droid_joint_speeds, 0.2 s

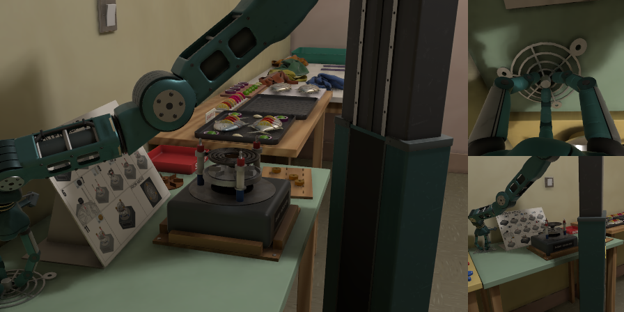R joints 4 45 34 -40 -66 -100, 617 -98 18, 0 0 -100, -33 94 0, 25, tips 0 -21 152, 18 11 152, -18 10 152. Torso joints 720. Base. Camera 591 834 517, -39 -87 -30, -92 40 1

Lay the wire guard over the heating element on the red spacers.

[0.00, -0.01, 0.01, 0.00, -0.01, 0.00, 0.86, 0.000, 0.025, 0.000, -0.012, -0.010, 0.005, 0.015, -0.010, 0.003, 0.000, 0.000, 0.000, 0.00]
